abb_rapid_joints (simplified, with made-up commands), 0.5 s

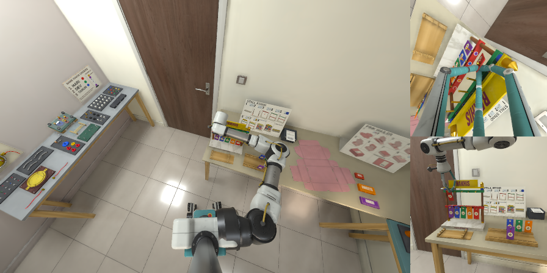R joints 81 36 -86 101 58 -85 81, 699 -145 273, 40 -9 -91, 88 -23 41, 1, tips 0 -7 199, 4 4 199, -6 4 199. Torso joints 466. Base. Camera 48 -9 1197, 53 -1 -85, -3 -100 0
MoveAbsJ [80.5,35.8,-86.4,101.5,58.0,-84.6,81.2], v10, fine, tool0;
g_MoveTo 0.6;
Set_thumb [0.0,-6.9,199.3];
Set_index [3.9,4.3,199.5];
Set_middle [-6.0,4.5,198.7];
Set_torso [465.8];
Set_base [0.0,0.0,0.0];

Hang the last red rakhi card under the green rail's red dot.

MoveAbsJ [80.2,36.1,-86.7,101.9,56.6,-83.9,81.7], v10, fine, tool0;
g_MoveTo 0.0;
Set_thumb [0.0,-1.4,197.3];
Set_index [-0.2,0.3,197.5];
Set_middle [-2.5,1.0,196.7];
